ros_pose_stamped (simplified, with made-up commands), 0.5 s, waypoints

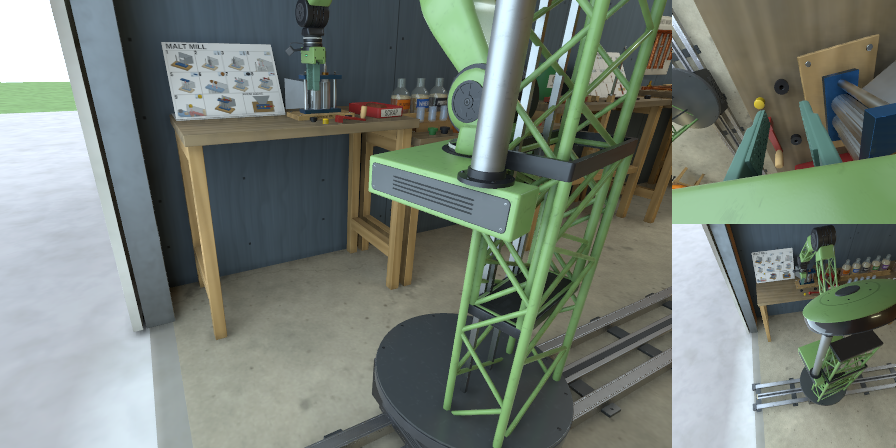R 795 -90 911, 0 -1 -100, 97 -23 0, 40. Base. Camera -367 773 1018, 70 -59 -40, -64 -77 1
pose: {position: {x: 0.7952, y: -0.0899, z: 0.9112}, orientation: {x: 0.785, y: 0.620, z: 0.000, w: 0.003}}
gripper: {position: 0.0396}
base: {forward: 0.0000, left: 0.0000, turn_left: 0.000}

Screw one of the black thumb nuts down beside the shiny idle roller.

pose: {position: {x: 0.7927, y: -0.0865, z: 0.8061}, orientation: {x: 0.785, y: 0.620, z: -0.001, w: 0.002}}
base: {forward: 0.0001, left: 0.0002, turn_left: 0.000}
